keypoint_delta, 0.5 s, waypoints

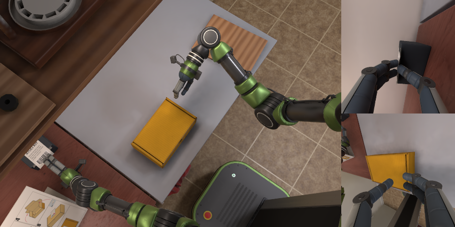R 36 1069 439, -29 86 -41, 50 50 71, 20, tips 0 -19 146, 12 18 146, -12 18 146. L -472 1168 197, -80 0 60, 0 100 0, 0, tips 0 5 144, 12 -7 146, -12 -7 146. Base. Camera 1994, 0 95 31, 100 0 0

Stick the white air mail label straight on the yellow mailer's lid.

R500500500498498497503502503t500500500i500501499m500500500 L538423492503526499499527501t500494498i500505498m500507498
